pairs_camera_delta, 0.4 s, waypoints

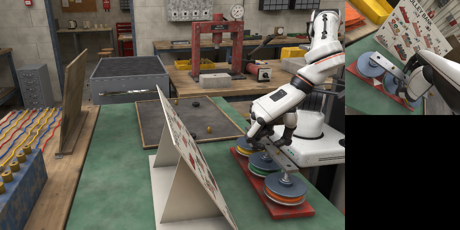R 282 101 797, 3 88 47, -99 10 -12, 13, tips 24 43 154, 25 90 156, 9 64 89, -14 61 79, -31 59 72. Base. Camera 501, -3 -93 -37

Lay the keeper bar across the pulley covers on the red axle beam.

position x=+1 y=-1 z=-1 rotation rx=-0.5 ry=+1.3 rz=+0.9 grip=-13 thumb thumb_x=+1 thumb_y=+17 thumb_z=-8 index index_x=+3 index_y=-17 index_z=-8 middle middle_x=+0 middle_y=-1 middle_z=+0 ring ring_x=-1 ring_y=+0 ring_z=+0 little little_x=+1 little_y=+0 little_z=+1 | base forward=+0 left=+0 turn_left=+0.0
